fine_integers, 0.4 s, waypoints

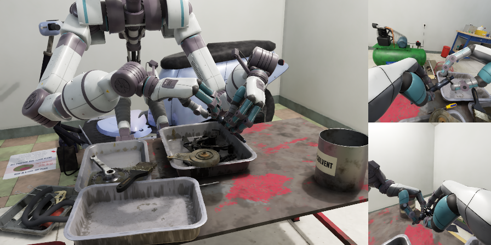R 803 121 813, 1 69 -72, 79 44 43, 25, tips 21 33 153, 31 81 155, 6 74 154. L 802 183 765, 0 -67 -74, -100 -1 0, 10, tips 21 -42 153, 29 -72 155, 5 -73 154. Camera 1605 -156 1096, -91 22 -35, 26 97 -5
80272,12113,81268,-11735,-23774,-9599,2452,2079,3276,15271,3063,8140,15468,597,7398,15414,80241,18308,76527,18019,-17888,6862,1027,2105,-4182,15266,2931,-7203,15471,522,-7294,15421

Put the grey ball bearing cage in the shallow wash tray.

80184,9752,83794,-11650,-23739,-9569,991,2278,4478,15071,2964,7139,15169,573,7174,15290,80236,18314,76631,18023,-17888,6860,0,2370,-5986,14665,2903,-5974,15037,566,-6735,15184
